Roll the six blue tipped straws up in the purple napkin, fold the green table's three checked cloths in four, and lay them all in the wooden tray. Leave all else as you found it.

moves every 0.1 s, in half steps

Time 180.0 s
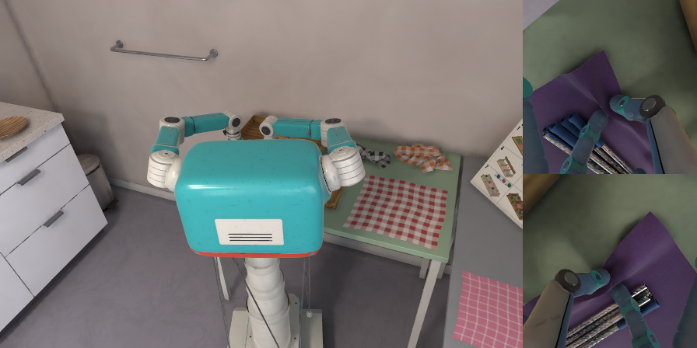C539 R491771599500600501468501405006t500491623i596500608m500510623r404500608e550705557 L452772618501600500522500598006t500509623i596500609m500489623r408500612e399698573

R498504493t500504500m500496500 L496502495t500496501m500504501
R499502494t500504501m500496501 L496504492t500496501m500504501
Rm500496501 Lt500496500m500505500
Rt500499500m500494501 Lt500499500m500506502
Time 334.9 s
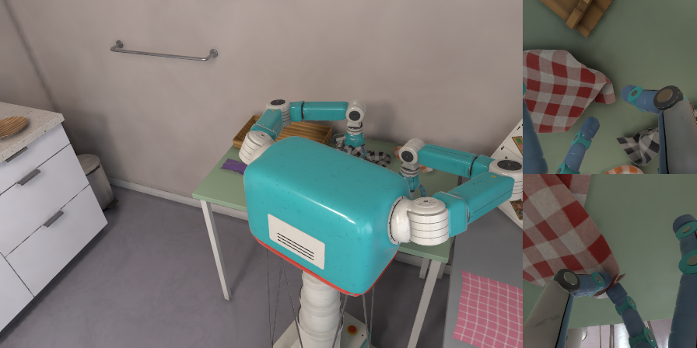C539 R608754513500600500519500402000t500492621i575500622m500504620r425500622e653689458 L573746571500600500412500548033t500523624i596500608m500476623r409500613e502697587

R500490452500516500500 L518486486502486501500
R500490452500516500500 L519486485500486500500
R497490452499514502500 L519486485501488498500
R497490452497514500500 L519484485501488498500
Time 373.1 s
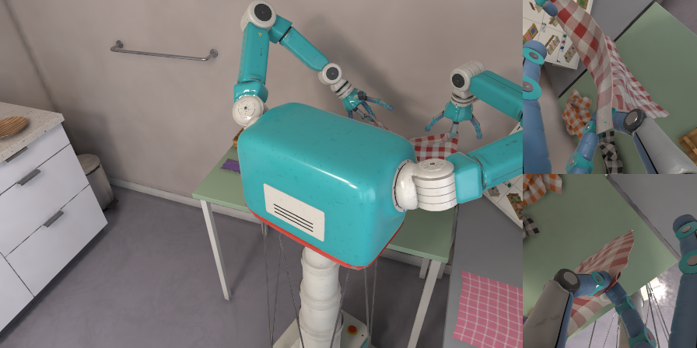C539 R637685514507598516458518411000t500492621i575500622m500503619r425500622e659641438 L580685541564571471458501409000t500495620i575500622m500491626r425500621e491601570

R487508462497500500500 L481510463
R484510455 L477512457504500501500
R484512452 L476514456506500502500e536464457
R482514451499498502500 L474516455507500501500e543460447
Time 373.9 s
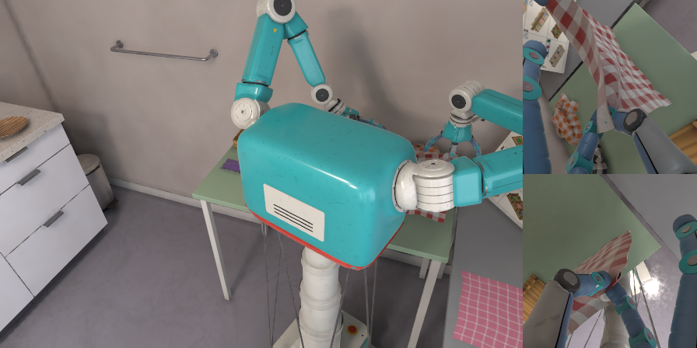C539 R630692495506599513459515410000t500492621i575500622m500503619r425500622e661642424 L570693523563574476457507410000t500495620i575500622m500491626r425500621e506589551

R495532484 L493532487505498504500e552506475
R502538501 L500540503502500504500e549520492
R506540515 L507542518502500504500
R512534527 L511534529502500507500
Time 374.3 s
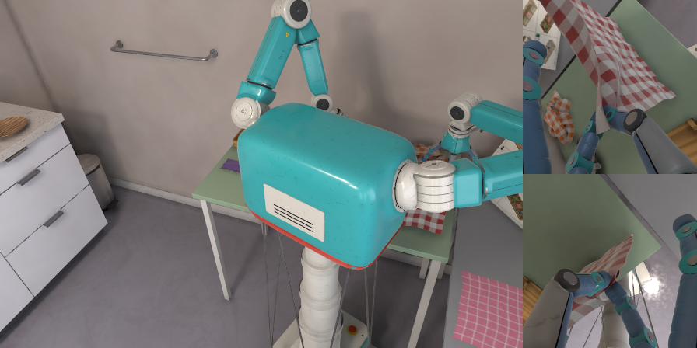C539 R630700495506599513458514410000t500492621i575500622m500503619r425500622e662647424 L570701523561576478458508410000t500495620i575500622m500491626r425500621e516592548

R515526537 L515524537504500508500
R517520541 L517520541504498508500
R518518542 L520518543502498507500
R519520540 L520520543504500505500
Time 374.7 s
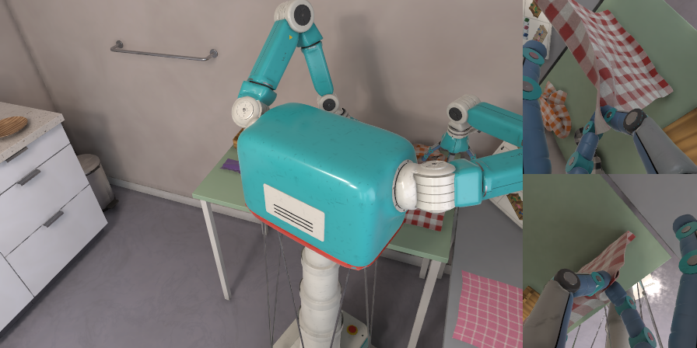C539 R634706504505599513458514410000t500492621i575500622m500503619r425500622e661651431 L574707532557580481458508410000t500496620i575500622m500491626r425500621e517597554

R518524542 L518522542504500505500
R517526541 L518526539504498505500
R516526538 L518526539502498504500
R517526536 L516528538502500504500
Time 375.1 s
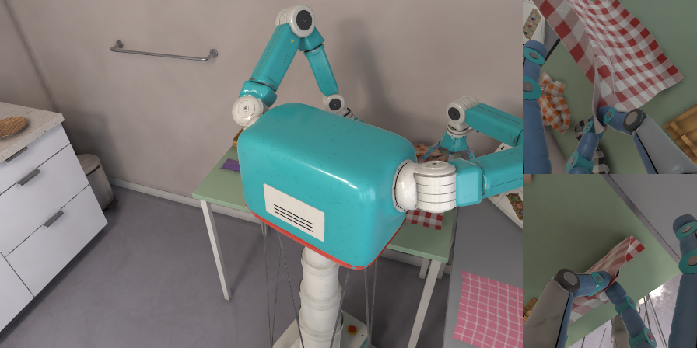C539 R638712513505599513458514410000t500492621i575500622m500503619r425500622e660655438 L578713542554582483458508410000t500496620i575500622m500491626r425500621e519603560

R516526538 L516528538502500504500
R516528538 L516528538504500505500
R516530538501500498500 L516528538504500505500
R516530535 L516532535505498504500
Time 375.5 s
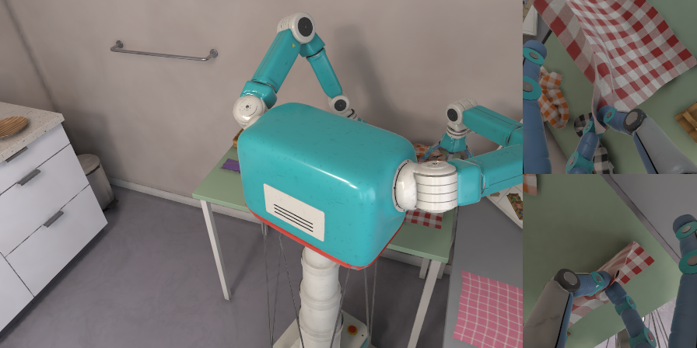C539 R642719521506599513458514410000t500492621i575500622m500503619r425500622e658659444 L582720550551585484457509410000t500495620i575500622m500491626r425500621e519611565

R514532534502500497500 L514534534506498502500
R514534531505500496500 L514534531506500502500
R514534531 L514534534505500504500
R513534533504500498500 L514534534505498504500
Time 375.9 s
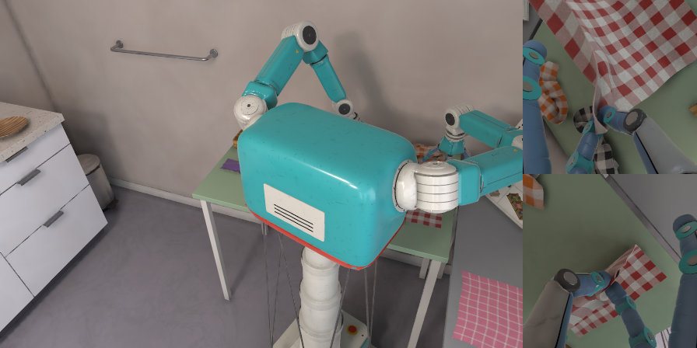C539 R646727529507599515458516411000t500492621i575500622m500503619r425500622e655664450 L586729558549586488458511410000t500496620i575500622m500491626r425500621e523620568

R513534533504500498500 L514534531508498503500
R512536527508500496500 L510534526512500501500
R510536523511500496500 L510534520513498500500
R507532518512500494500 L508532516514498501500e538518477
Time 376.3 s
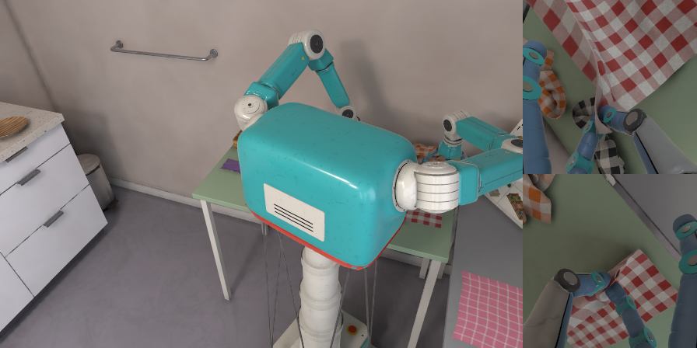C539 R649735535509598519459521411000t500492621i575500622m500503619r425500622e652670454 L588736564548588493458516411000t500496621i575500622m500491626r425500621e529626566

R506530512513500493500 L505528514516498499500e528518484
R503524510512500494500 L503520510513498500500e520518490
R501516506508500496500 L499514507510500500500
R500504503 L500506503
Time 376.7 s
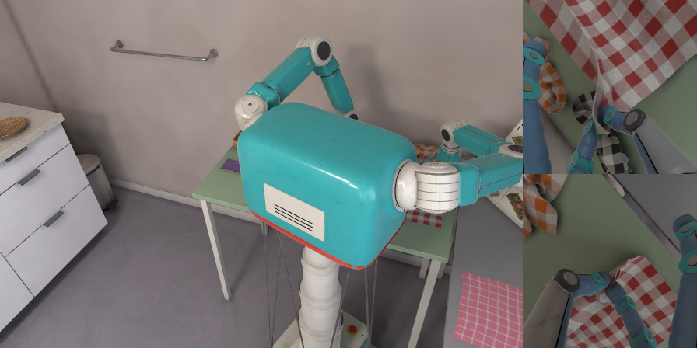C539 R650742539513595527460530414000t500492621i575500622m500503619r425500622e651673454 L590742567548588502459525412000t500496621i575500622m500491626r425500621e534629564

hold
hold
hold
hold
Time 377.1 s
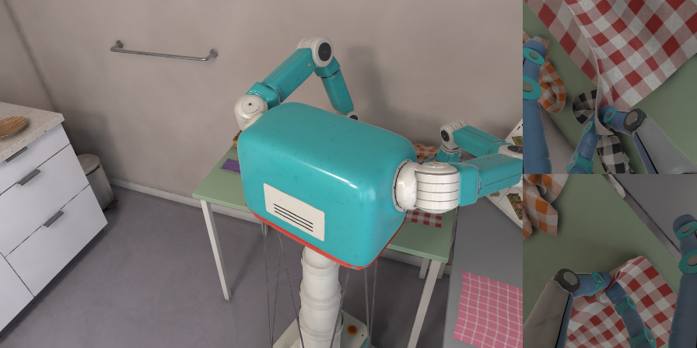C539 R650742539513595528460531414000t500492621i575500622m500503619r425500622e651674454 L590743567548588503459526413000t500496621i575500622m500491626r425500621e534629564

hold
hold
hold
R500498497 L498496499499500502500
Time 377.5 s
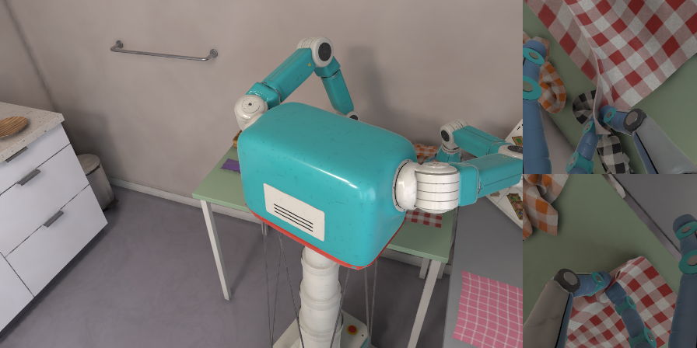C539 R650742539513595528460531414000t500492621i575500622m500503619r425500622e651674454 L590743567548588503459526413000t500496621i575500622m500491626r425500621e534629564

L497496498496498505500
R498498499502500501500 L497498498494498508500
R497498498 L500498497493500512500
R498498496 L497496498492498514500
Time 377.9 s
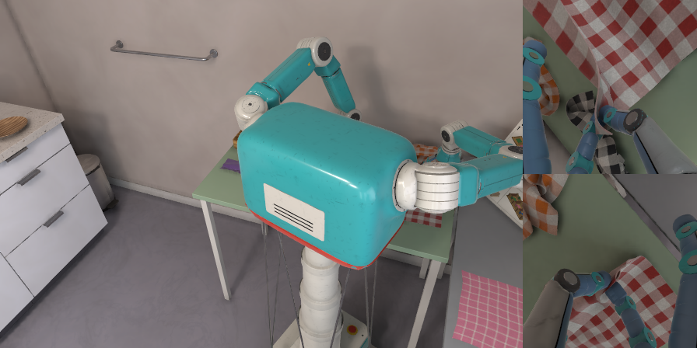C539 R650742539513595528460531414000t500492621i575500622m500503619r425500622e652674453 L590743567543591500458519411000t500496621i575500622m500491626r425500621e534629564

R498498496 L497496498489498514500
R498500496 L497496498489498514500e491510511
Re501498498 L497496498491498515500
R498498496 L497498498491498515500
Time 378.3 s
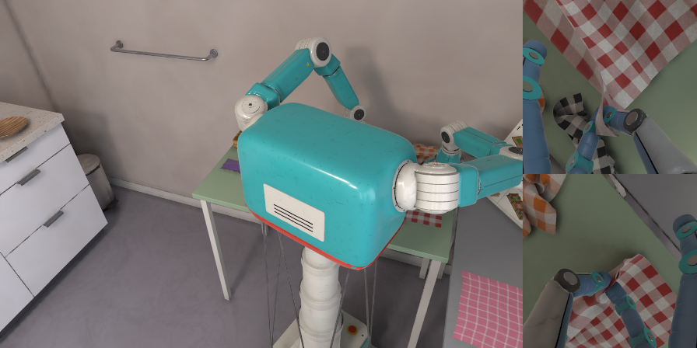C539 R650743538513595528460531414000t500492621i575500622m500503619r425500622e652674453 L589743567532595493458508410000t500495620i575500622m500491626r425500621e533631565

R499496494 L498498493492500514500e495514509
R496498492501500498500 L496498492500500513500
R493498489504500498500 L495496491507498511500
R494498485 L494496485513498510500
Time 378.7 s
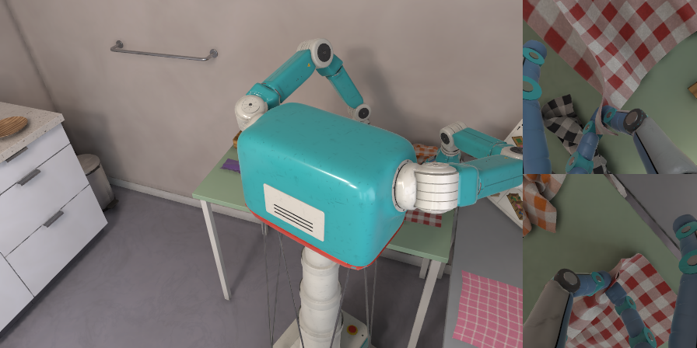C539 R649742537513595529460532414000t500492621i575500622m500503619r425500622e653674451 L588743566524597492458503409000t500495620i575500622m500491626r425500621e535631563

R495498484503500500500 L493496482515500509500e534482456
R492498484504500498500 L492498484517500508500e528484461
R491498483504500498500 L491500483515498504500e524486463
R492500481504500498500 L489500481513498500500e518488471
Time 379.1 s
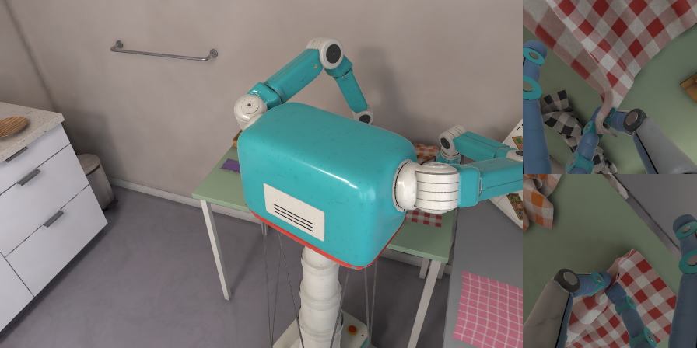C539 R648743534514594532460535415000t500492621i575500622m500503619r425500622e654674447 L587743562518598504458512410000t500496621i575500622m500491626r425500621e541627554

R492500481504500498500 L491500483511500496500e510492480
R492500484505500496500 L491500483509500495500e507492485
R492502484504500498500 L489502484508500493500e507496488
R493500482504500498500 L491502483508500493500e506500492
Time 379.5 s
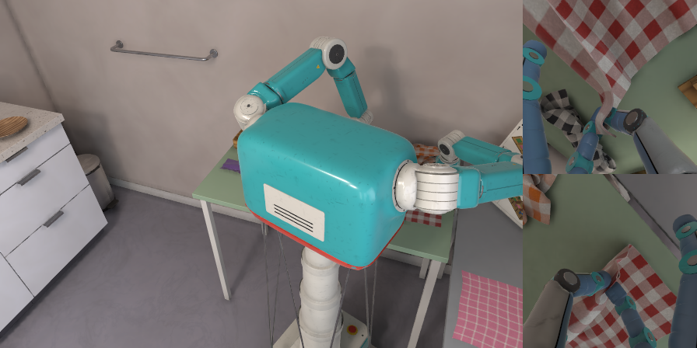C539 R646743530516592535461538416000t500492621i575500622m500503619r425500622e656675443 L585744559522597511459520411000t500496621i575500622m500491626r425500621e543625551

R493500482504500498500 L489504481508500496500
R492502484504500498500 L490502480509500495500
R490508480507500498500 L489506479510502490500
R488512476508500496500 L487512477511502489500e466540560
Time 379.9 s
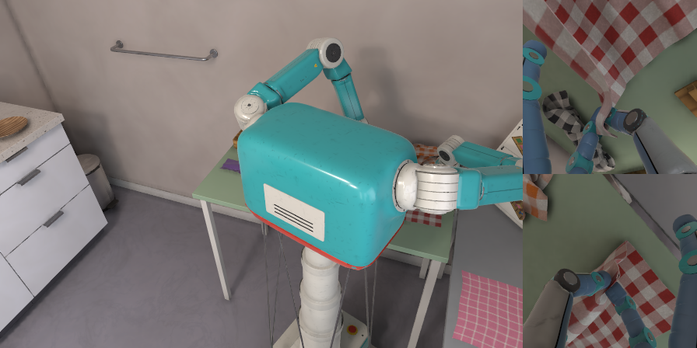C539 R645744527517591538461541418000t500492621i575500622m500503619r425500622e657676439 L583745555526595517459527413000t500496621i575500622m500491626r425500621e540628556

R486514472509500495500 L488514473514502488500e470554555
R488514473511500496500 L488514473514502488500e476556544
R488516473511500496500 L487514475513502487500e481558534
R486516472509498495500 L487516475515502487500e488562526
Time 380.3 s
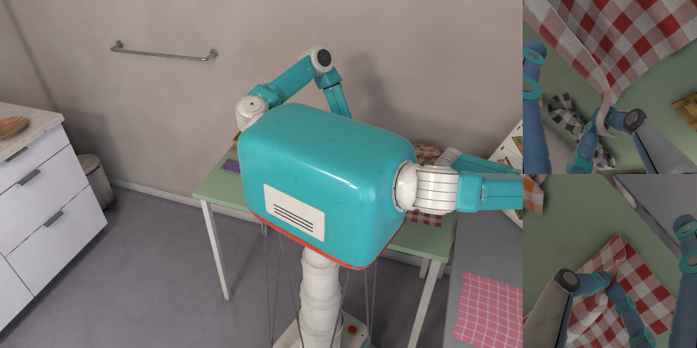C539 R642749521521587545463550422000t500492621i575500622m500503619r425500622e657680433 L581749550537589526461540417000t500496621i575500622m500491626r425500621e535640566

R486518472511498496500 L488520473514504488500e492568517
R487522475511500496500e500514480 L488524473516502489500e494570511
R488530473512500494500e494532472 L487530475516500492500e498576503
R490528477513500493500e488542463 L488530476516500492500e500576497
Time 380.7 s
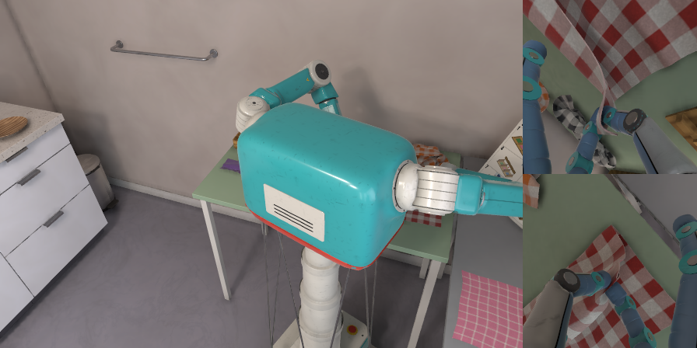C539 R640754516524582552466557426000t500492621i575500622m500503619r425500622e656684426 L578754544544583535464552422000t500495620i575500622m500491626r425500621e533656569

R487532475514500495500 L488532476518500493500e499580492
R487532477514500495500 L488534476518500493500e498582486
R490532480512500494500 L490532480516498495500e497574485
R492528484512500494500 L493528482514496498500e495566484
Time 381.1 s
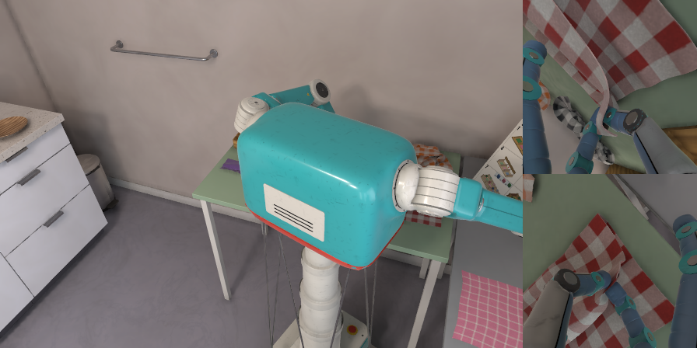C539 R637761511527575560468566432000t500492621i575500622m500503619r425500622e653693419 L576762540547576545468563429000t500495620i575500622m500491626r425500621e533672566

R494522488509500495500 L495520486512496501500e493552487
R496514492505500496500 L496514492507498501500e493538489
R498506496m500468466 L498508496
L497502498503500500500
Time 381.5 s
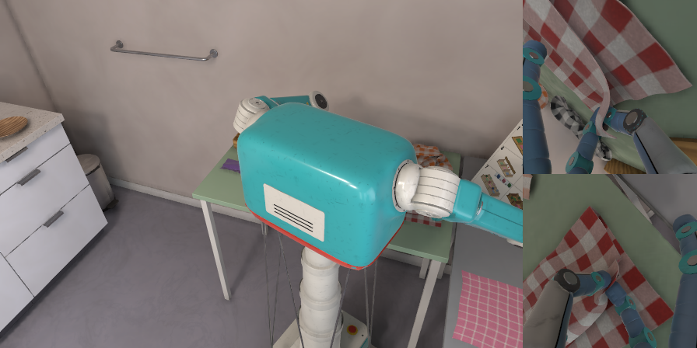C539 R637765510529572563470569435000t500492621i575500622m500503619r425500622e651697416 L575765538546573550469567432000t500495620i575500622m500491626r425500621e532681564

R498498499
L498498499500500500500
R498498499
hold
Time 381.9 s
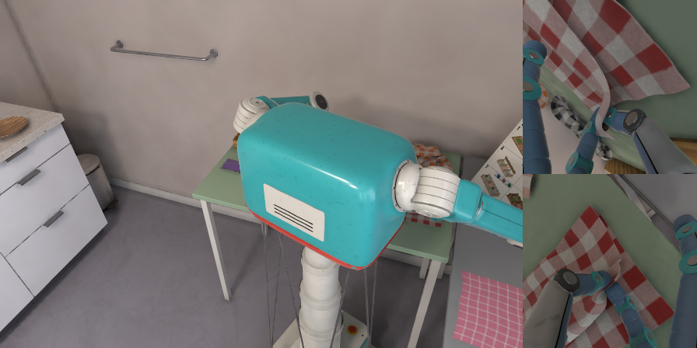C539 R637765510529572563470569435000t500492621i575500622m500503619r425500622e651697416 L575766538546573551469567433000t500495620i575500622m500491626r425500621e532681564

L500496500
hold
hold
hold
R498498493 L496500495
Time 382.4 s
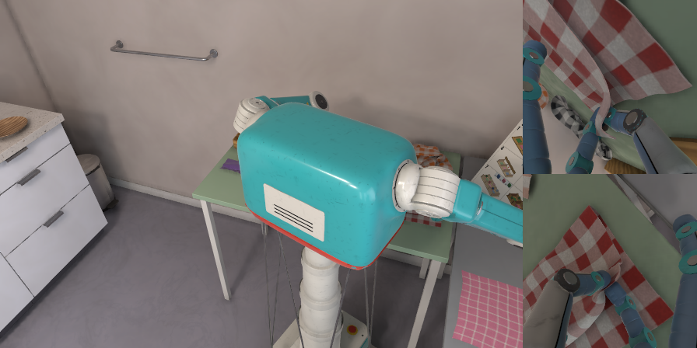C539 R637765509529572563470569435000t500492621i575500622m500503619r425500622e651697416 L575766538546573551469567433000t500495620i575500622m500491626r425500621e532681564

R496500489 L495502491e490518500
R495502486 L493502489e485522503
R494502488 L492500491e486520502
R496500492
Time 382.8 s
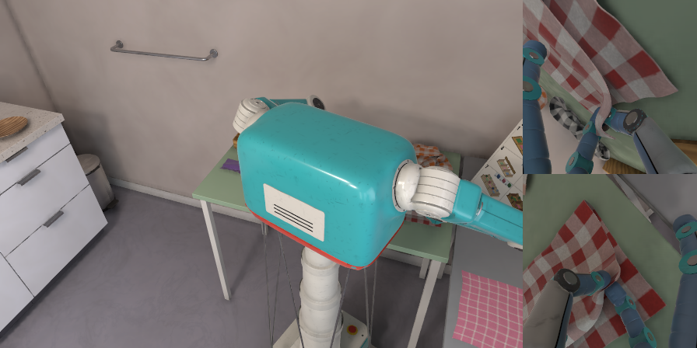C539 R636766507529572563470569435000t500492621i575500622m500503619r425500622e650698414 L574766536546573551469567433000t500495620i575500622m500491626r425500621e529685564

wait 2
L498498499
Rm500468467 Lt500474474m500546449r499500500
Rt500520484i506500498m500477479r494500497 Lt500484485i506500497m500537465r495500498
Rt500502496i512500494m500499497r488500494 Lt500506498i512500494m500512487r488500494
Rt500488501i515500491m500517504r484500491 Lt500526504i516500491m500490497r484500491
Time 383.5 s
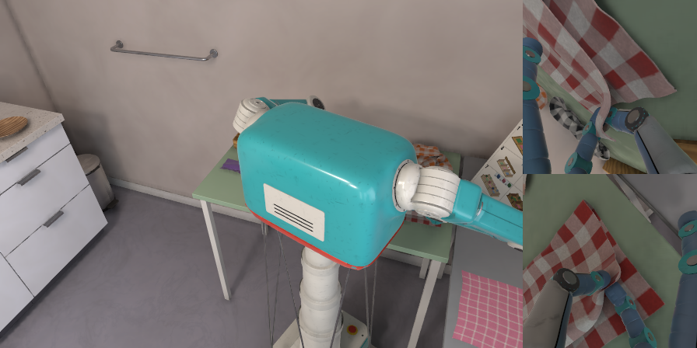C539 R636766507529572563470569435000t500491621i581500620m500503618r420500619e650698414 L574766536546573551469567433000t500497619i581500619m500490625r420500619e529685564

Rt500485502i514500490m500521505r487500491 Lt500524503m500486498
Rt500486503i510500492m500520505r491500493 Lt500526503i509500493m500484500r490500492
Rt500495501i507500495m500509502r496500497 Lt500509501m500491501
Lt500502500m500497500
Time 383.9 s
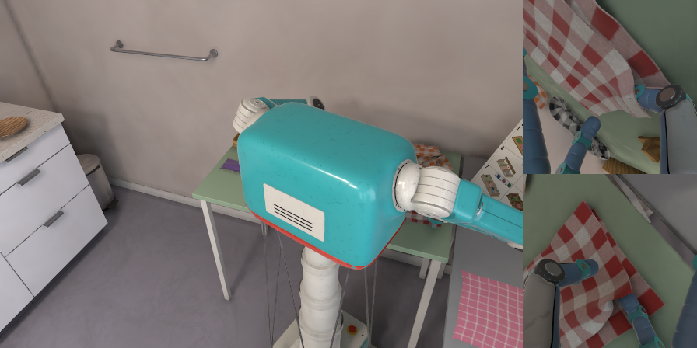C539 R636766507529572563470569435033t500476623i595500610m500523623r408500612e650698414 L574766536546573551469567433035t500525623i593500612m500477623r407500611e529685564

Rt500501500r497500497 Li503500497
Rr497500497 Lt500498500m500501500
Rr498500498 Li503500497
Li502500498
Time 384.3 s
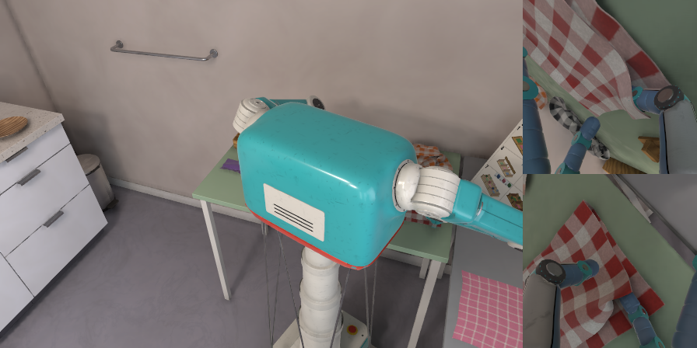C539 R636766507529572563470569435032t500477623i596500608m500523623r404500609e650698414 L574766536546573551469567433032t500523623i592500612m500477623r407500612e529685564

hold
Li502500498
Li502500498
R498496499 L500498497i502500498
R500486497 L496496489
R501476496 L492494478
R501470486 L489494469
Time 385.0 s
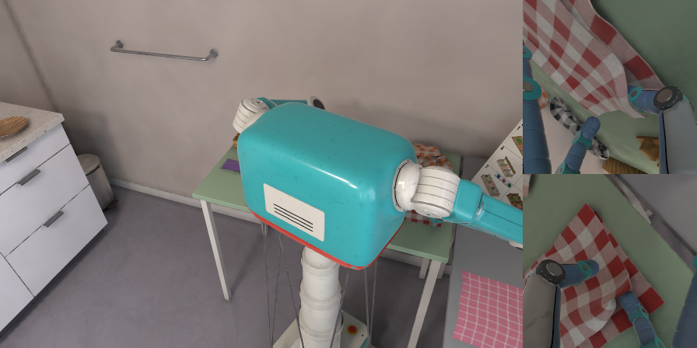C539 R636764507529572563470569435032t500477623i596500608m500523623r404500609e651696414 L573766534546573551469567433032t500523623i590500614m500477623r407500612e529686563

R497466475 L487494465
R494466462 L487490465499500502500
R490470457498502503500 L487482467498502503500
R493472467493506509500 L493468477497504508500e513480500
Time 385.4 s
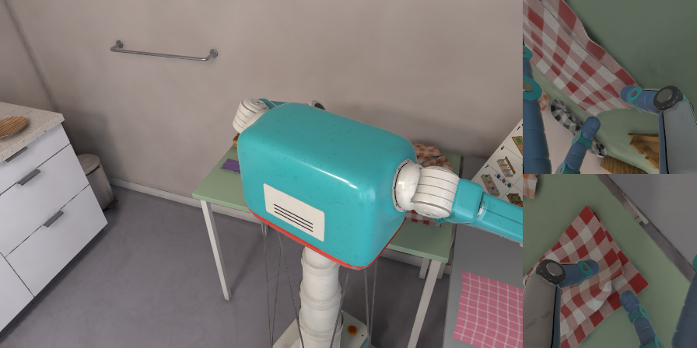C539 R635757499529573562469569434032t500477623i596500608m500523623r404500609e653691408 L570764526546574550468566432032t500523623i590500614m500477623r407500612e531688561

R496472482487508513500 L501456486493506512500e514462508
R499474492485508513500 L505454491493506515500e509460515
R500474497486510515500 L506456492493508515500e507462513
R499474507489514514500 L512462491493510515500e509460512
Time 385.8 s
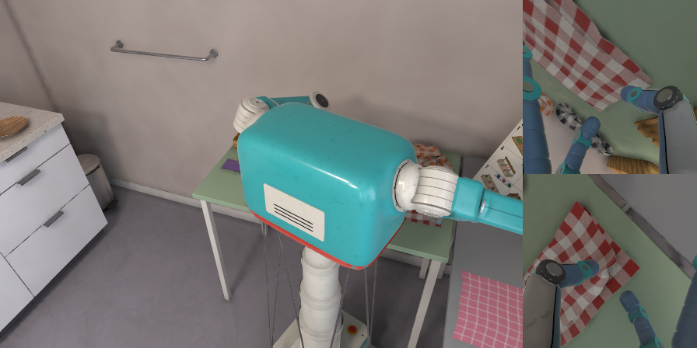C539 R634753496525580554459559431032t500477623i596500608m500523623r404500609e656685409 L571756524541580545459560431032t500523623i590500614m500477623r407500612e533680563

R501476518491516511500 L515472491495514516500
R503478525491518511500 L518476493495516516500
R505478526491518511500 L518476493495514516500
R502478527491518511500 L519474492496514515500
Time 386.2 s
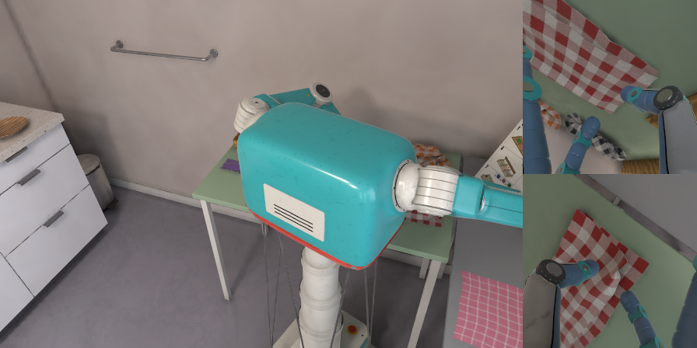C539 R635748501523587544444549434032t500477623i596500608m500523623r404500609e657683416 L574750522534587537443550434032t500523623i590500614m500477623r407500612e535672564

R502478524491518511500 L517474491496516515500
R502478524493518512500 L516476492493516515500
R502478527493518512500 L516476492493516515500
R502478527491518511500 L516476492496516515500
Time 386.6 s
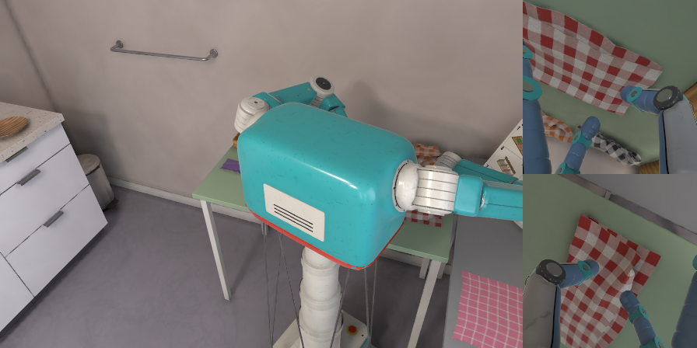C539 R635744507520591536430539440032t500477623i596500608m500523623r404500609e658682424 L578745520527591530430540441032t500523623i590500614m500477623r407500612e536666565

R503478525491518511500 L519474492496514515500
R503478525493518512500 L519474492495514516500
R503478525493516512500 L517476491495516516500
R503476525491516511500 L517476491496516515500e511472493
